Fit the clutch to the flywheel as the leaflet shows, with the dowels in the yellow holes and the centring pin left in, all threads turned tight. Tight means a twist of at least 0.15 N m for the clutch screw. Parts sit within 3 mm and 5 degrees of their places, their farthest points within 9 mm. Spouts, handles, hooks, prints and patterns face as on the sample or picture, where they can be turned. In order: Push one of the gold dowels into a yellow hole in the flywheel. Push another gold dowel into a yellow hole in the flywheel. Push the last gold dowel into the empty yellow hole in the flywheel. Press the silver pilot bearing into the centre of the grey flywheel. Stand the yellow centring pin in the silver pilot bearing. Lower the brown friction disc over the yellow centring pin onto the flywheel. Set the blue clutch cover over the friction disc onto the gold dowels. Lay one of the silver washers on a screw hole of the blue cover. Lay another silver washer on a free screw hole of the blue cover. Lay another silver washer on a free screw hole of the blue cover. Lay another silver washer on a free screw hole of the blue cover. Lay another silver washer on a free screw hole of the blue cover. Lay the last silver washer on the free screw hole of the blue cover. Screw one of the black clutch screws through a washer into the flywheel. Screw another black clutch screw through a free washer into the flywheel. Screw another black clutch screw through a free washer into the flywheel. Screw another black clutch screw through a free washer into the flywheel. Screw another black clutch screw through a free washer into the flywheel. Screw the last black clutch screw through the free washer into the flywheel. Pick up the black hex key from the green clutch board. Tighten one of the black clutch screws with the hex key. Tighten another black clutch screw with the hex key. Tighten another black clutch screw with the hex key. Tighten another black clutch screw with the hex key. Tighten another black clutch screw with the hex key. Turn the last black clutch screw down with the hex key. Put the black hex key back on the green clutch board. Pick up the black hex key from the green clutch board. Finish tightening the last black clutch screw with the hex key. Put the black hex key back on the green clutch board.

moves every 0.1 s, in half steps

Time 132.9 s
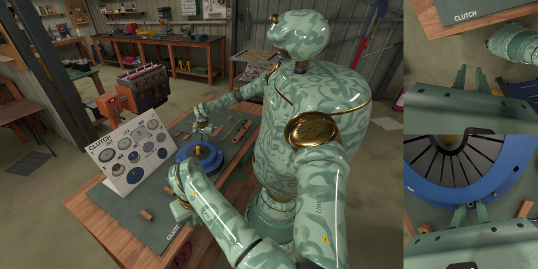C536 R492672474500600501404500529024e550619516 L485633328499600501587500550021e533582272

hold
R500502500
hold
hold
R501482502500500500504
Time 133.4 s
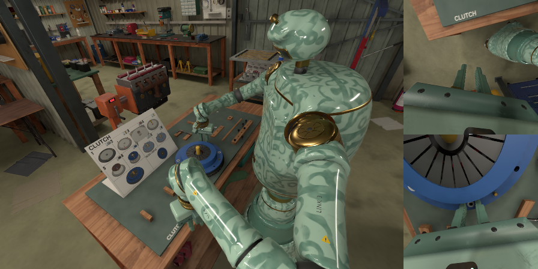C536 R492673474500600501404500529021e549619516 L486633328499600501587500550021e533582272

R501464507500498500500
R505460525500494500500
R513466544500490500500
R518478568500484500500
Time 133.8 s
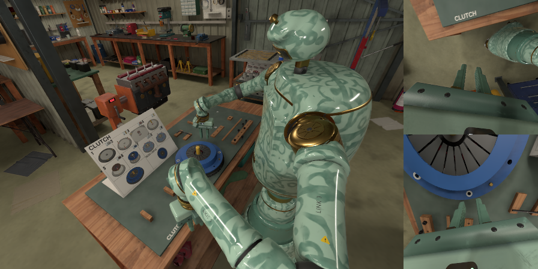C536 R493666477500600501403500526025e551614521 L485633328499600501587500550021e533582272

R524490587500478500500
R525494594500476500500
R524496597500476500500e560472533
R526498599500476500500e559472529
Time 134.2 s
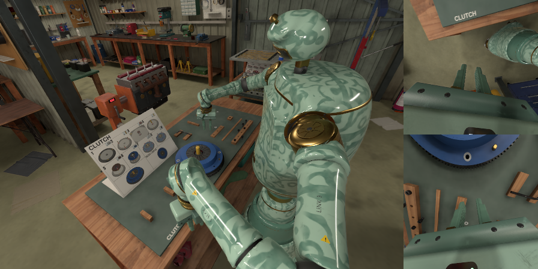C536 R498663496500600501400500509025e563607530 L485633328499600501587500550021e533581272

R527500597500474500500
R526502596502474499500
R526504596502476499500
R526506596501476502500
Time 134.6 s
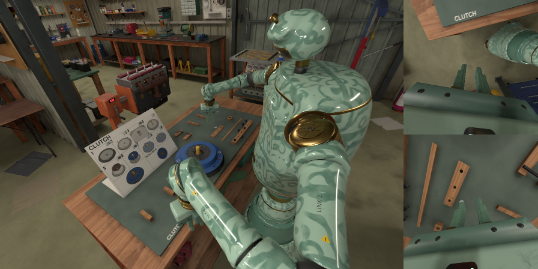C536 R504663518501600501400501490025e574600535 L485633328499600501587500550021e533581272

R526508596501476502500
R524510597500476500500
R523510596500476500500
R525512594500474500500
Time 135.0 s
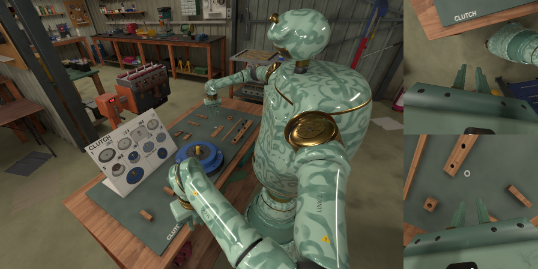C536 R510665542500600501405501470025e580594538 L485633328499600501587500550021e533581272

R525514594503474500500
R526518596503476500500
R526520593500476500500
R524520587500478500500
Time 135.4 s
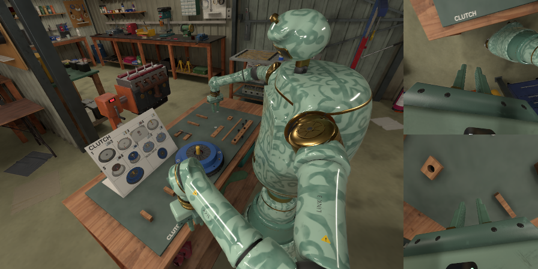C536 R516669563500600500412501453025e580595537 L485633328499600501587500550021e533581272

R520518580503480500500
R515516561503484500500
R509512539500488500500
R505504519
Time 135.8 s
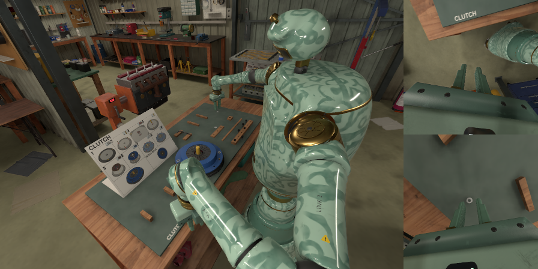C536 R520672577500600500418501442025e576599536 L485633328499600501587500550021e533581272

hold
R500498500503500500500
hold
hold
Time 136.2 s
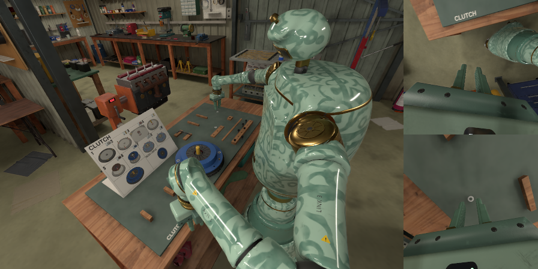C536 R520672578500600501419501442025e576599536 L485633328499600501587500550021e533581272

hold
hold
R500514500
R500526500
R500528500
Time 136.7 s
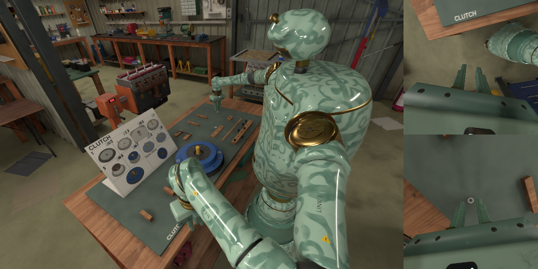C536 R520674578500600501419501442025e575601535 L486633328499600501587500550021e533581272

R500524500
R502516499
R502510499
hold
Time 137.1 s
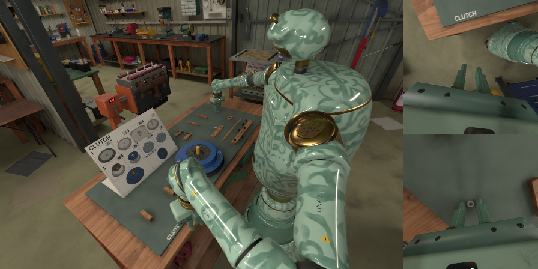C536 R520679578500600501419501442025e574603534 L485633328499600501587500550021e533581272

hold
hold
R500502500500500500485
hold
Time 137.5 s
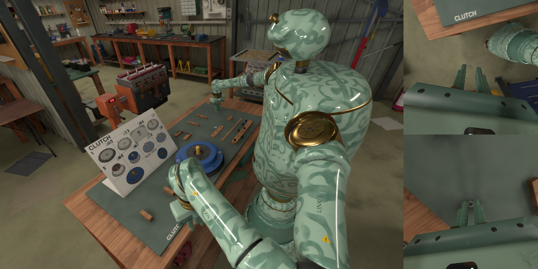C536 R520679578500600501419501442014e574603534 L486633328499600501587500550021e533581272

hold
hold
R501502502500500500495
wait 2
R501486492
R499470477
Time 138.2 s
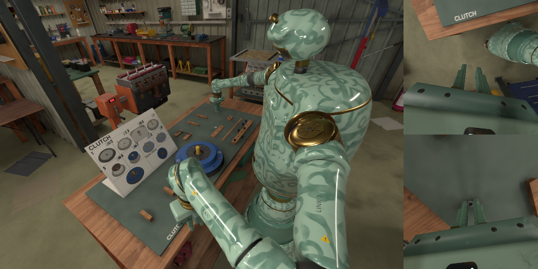C536 R520677577500600502419501442014e575602534 L485633328499600501587500550021e533581272

R496466449500498500500
R491472418
R490476401497498500500
R490480396497496500500
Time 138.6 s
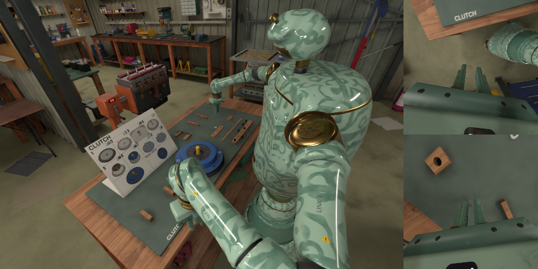C536 R518671559500600502420502440014e582594537 L485633328499600501587500550021e533581272

R492484394
R492484394497498500500
R491484393
R489484391500498500500
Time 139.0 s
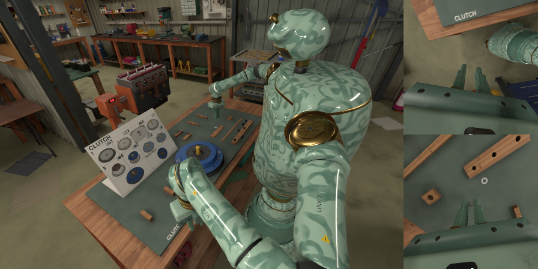C536 R516668535500600502421501439014e584591538 L485633328499600501587500550021e533581272

R489486394500496500500
R489488394
R489490394497498500500
R489490394497496500500
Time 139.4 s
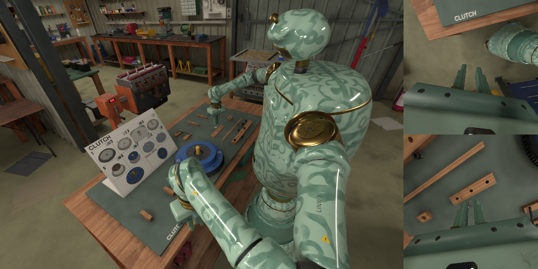C536 R513666512500600501422501437014e580598536 L485633328499600501587500550021e533581272

R489490394
R489492394500498500500
R489492394500498500500
R490490396500496500500
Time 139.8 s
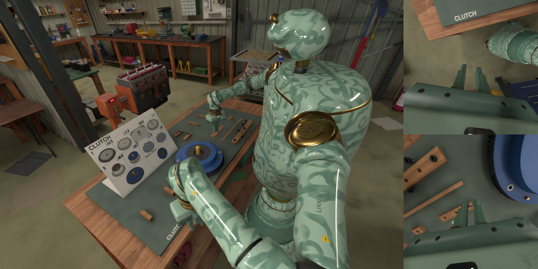C536 R511664488500600502423501436014e570608531 L485633328499600501587500550021e533581272

R490490396
R489488394
R490488396499498498500e429536447
R490490396499496498500e430532441
